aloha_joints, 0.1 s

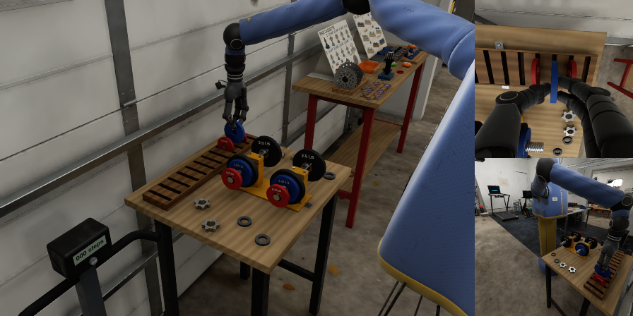R joints 106 20 -129 68 -64 25 -142, 972 -241 134, 1 0 -100, 18 -98 0, 6, tips 0 -15 176, 15 14 178, -15 14 178. Torso joints 738. Base. Camera -73 807 831, 61 -62 -50, -71 -70 1
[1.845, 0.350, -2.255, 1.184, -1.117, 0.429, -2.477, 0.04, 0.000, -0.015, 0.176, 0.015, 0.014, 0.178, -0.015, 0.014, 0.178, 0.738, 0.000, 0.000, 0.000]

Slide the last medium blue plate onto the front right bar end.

[1.884, 0.437, -2.234, 1.352, -1.123, 0.367, -2.419, 0.00, 0.000, 0.005, 0.166, 0.015, -0.002, 0.171, -0.015, 0.000, 0.171, 0.738, 0.000, 0.000, 0.000]
